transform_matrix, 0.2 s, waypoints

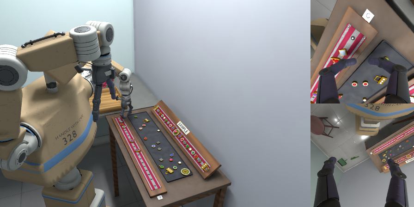R 279 -99 540, 0 0 -100, 0 100 0, 126, tips 0 -74 146, 0 74 147. L 100 603 39, 0 0 -100, 26 97 0, 25, tips 0 21 129, 0 -20 130. Base. Camera 589 -758 947, -18 85 -49, 97 22 2
right matrix: -1.000 0.000 -0.001 0.279 0.000 1.000 -0.001 -0.099 0.001 -0.001 -1.000 0.540; gripper: 0.126; thumb: 0.000 -0.074 0.146; index: 0.000 0.074 0.147
left matrix: -0.965 0.261 0.002 0.100 0.261 0.965 -0.001 0.603 -0.002 0.000 -1.000 0.039; gripper: 0.025; thumb: 0.000 0.021 0.129; index: 0.000 -0.020 0.130
base: 0.000 0.000 0.000

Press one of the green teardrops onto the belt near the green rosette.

right matrix: -1.000 0.000 -0.001 0.280 0.000 1.000 -0.002 -0.098 0.001 -0.002 -1.000 0.540
left matrix: -0.934 0.357 0.000 0.127 0.357 0.934 0.004 0.651 0.001 0.004 -1.000 0.033; gripper: 0.026; thumb: 0.000 0.021 0.130; index: 0.000 -0.021 0.130
